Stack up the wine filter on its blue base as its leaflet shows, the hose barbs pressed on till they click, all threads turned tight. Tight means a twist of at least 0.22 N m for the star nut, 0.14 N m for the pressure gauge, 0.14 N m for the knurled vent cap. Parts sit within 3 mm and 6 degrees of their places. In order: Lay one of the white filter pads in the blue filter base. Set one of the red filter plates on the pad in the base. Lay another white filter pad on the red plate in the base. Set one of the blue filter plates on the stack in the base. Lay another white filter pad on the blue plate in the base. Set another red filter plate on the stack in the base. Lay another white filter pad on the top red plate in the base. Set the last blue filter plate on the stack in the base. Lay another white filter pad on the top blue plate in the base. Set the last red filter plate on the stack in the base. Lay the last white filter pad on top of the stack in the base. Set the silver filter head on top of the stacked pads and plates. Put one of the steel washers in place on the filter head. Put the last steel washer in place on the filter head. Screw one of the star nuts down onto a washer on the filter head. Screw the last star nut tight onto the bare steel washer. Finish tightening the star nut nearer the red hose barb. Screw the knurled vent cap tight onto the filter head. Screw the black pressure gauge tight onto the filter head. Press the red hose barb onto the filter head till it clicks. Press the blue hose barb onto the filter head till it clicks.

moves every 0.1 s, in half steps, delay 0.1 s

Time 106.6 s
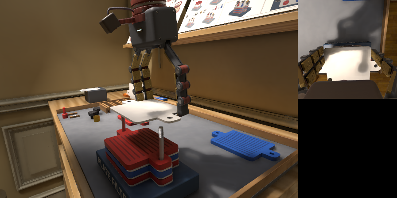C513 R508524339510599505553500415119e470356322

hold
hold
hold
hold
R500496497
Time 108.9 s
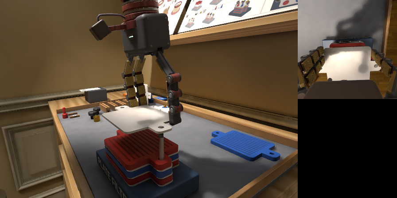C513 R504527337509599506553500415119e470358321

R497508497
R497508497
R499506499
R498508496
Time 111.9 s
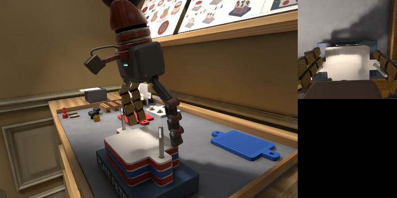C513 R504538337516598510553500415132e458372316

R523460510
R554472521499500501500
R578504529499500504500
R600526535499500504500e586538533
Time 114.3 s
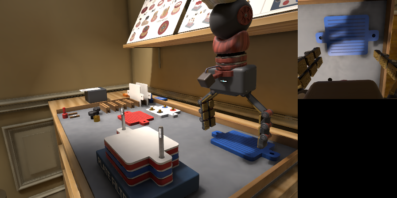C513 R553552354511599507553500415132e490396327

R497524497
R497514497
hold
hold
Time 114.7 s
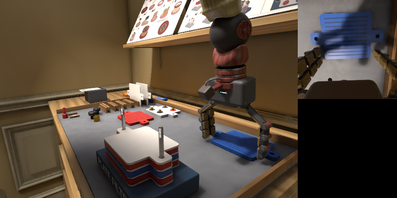C513 R553557354511599507553500415132e491400328

R498496496500500500478
hold
hold
R499496499
hold
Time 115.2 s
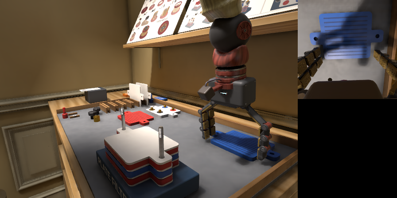C513 R553557354511599507553500415131e491400328

hold
hold
hold
hold
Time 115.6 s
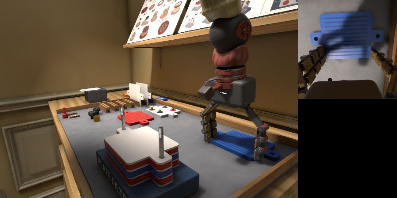C513 R553557354511599507553500415119e491400328

hold
hold
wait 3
R500498500
hold
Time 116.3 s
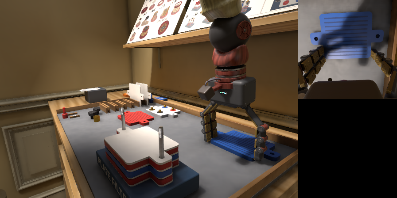C513 R553557354511599507552500415119e491400328

hold
hold
R499478499
R496458496
R477432487
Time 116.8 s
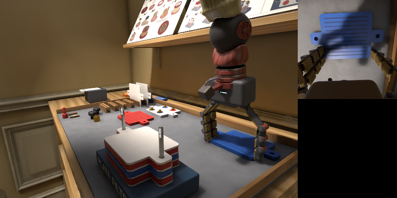C513 R553556354511599507553500415119e491400328

R449420473
R430416465
R420424461500500500500
R418432460
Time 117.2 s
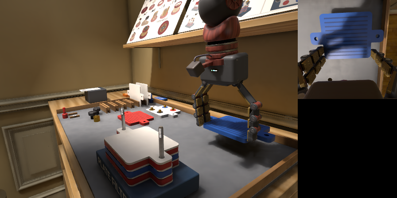C513 R545542350512599507553500415119e485383325

R414440458
R411446456
R407450455
R404454452
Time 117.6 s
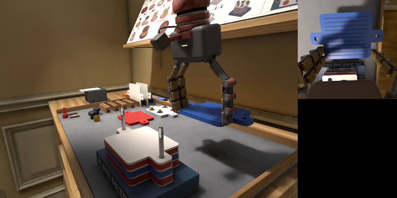C513 R527530343513599508553500415119e474367320

R401460452
R401466452
R401472452
R399478451
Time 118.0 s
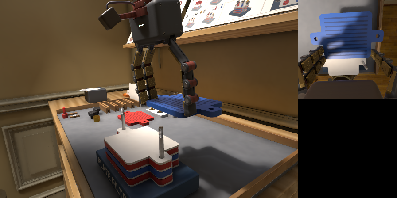C513 R505521333513599507553500415119e459354313

R399486451
R402492451
R408500453
R431510466
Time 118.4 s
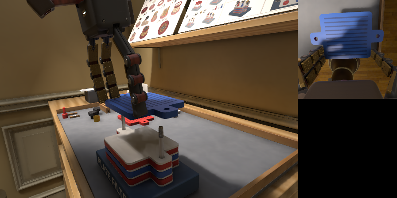C513 R485519324512599507553500415119e443352306

R458516478
R485512490
R497504495
hold
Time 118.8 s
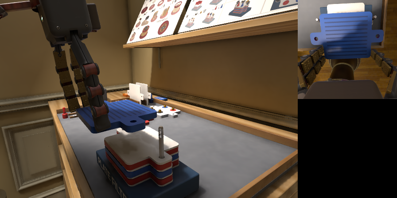C513 R477522320512599507553500415119e439354305

hold
hold
hold
hold
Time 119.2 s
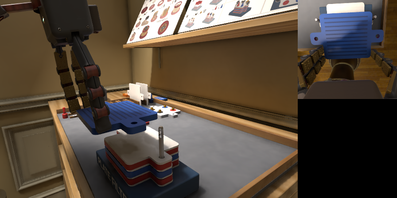C513 R477522320512599507553500415119e439354304

R499496499
hold
R497498497
hold
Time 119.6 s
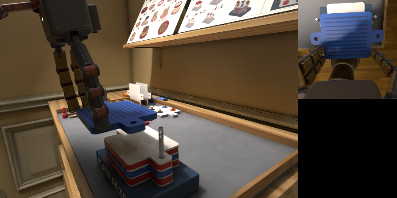C513 R477522320512599507553500415119e439354305

hold
R513498506
R528500517
R538502523
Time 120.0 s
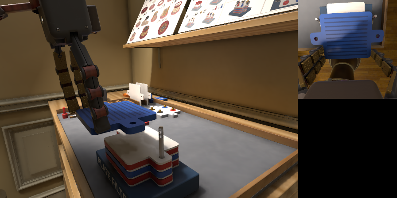C513 R478522321512599507553500415119e442354306

R540502525
R532498521
R522496514
R509496505
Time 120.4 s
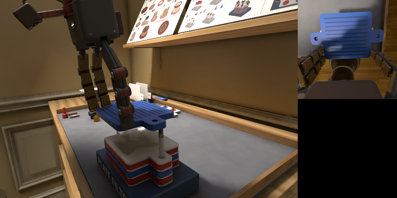C513 R485523326511599507553500415119e448355309

hold
hold
R500498497
R500504497
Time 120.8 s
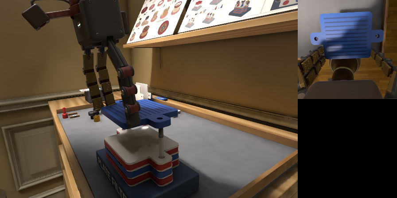C513 R487523327512599507553500415119e449355310

R500508497
R498508496
R500506497
R497506497
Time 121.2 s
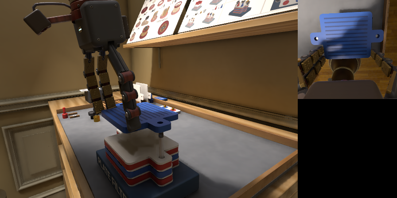C513 R487525326512599507553500415119e449357310

R497506497
R499506499
R500506497
R500506497
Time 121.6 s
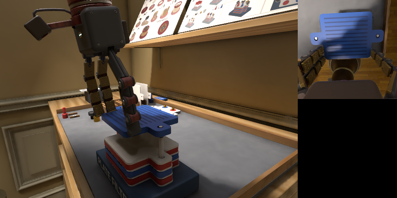C513 R487527327512599507553500415119e450359310

R500506497
R499506499
R499504499
hold
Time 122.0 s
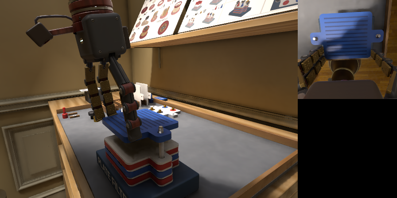C513 R487529326512599507553500415119e450361310

R498498496
hold
hold
hold
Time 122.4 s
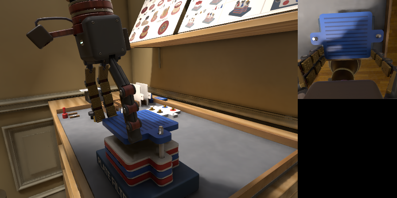C513 R487529326512599507553500415119e449361310

hold
R501498499
hold
hold
hold
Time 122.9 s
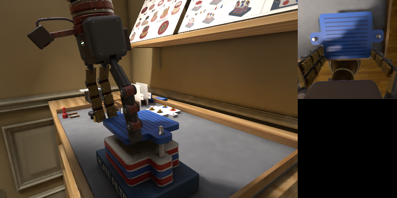C513 R487529327512599507553500415119e450361310

R497516497
R497534497
R497538497
R500526497500500500500
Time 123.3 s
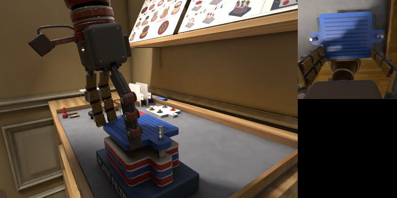C513 R487534326511599507553500415119e451367311

R500512497
hold
R497498497
R497498497
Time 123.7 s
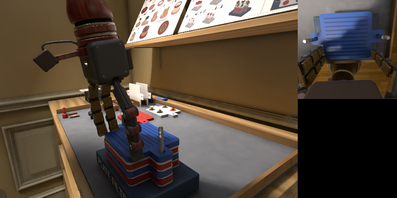C513 R487537326511599507553500415119e451369311

R499498499500500500513
hold
hold
hold
